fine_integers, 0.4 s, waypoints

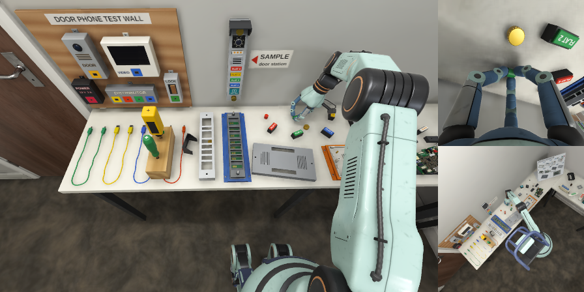R 597 -140 20, -5 26 -97, -20 94 26, 13, tips 0 -14 147, 12 7 147, -13 7 147. Base. Camera 42 209 682, 52 -1 -85, -1 -100 0
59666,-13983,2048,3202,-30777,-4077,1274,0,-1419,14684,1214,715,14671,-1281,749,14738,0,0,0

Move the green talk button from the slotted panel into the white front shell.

59664,-13980,2346,3203,-30776,-4075,0,0,-991,14517,845,524,14455,-736,393,14492,0,-3,0
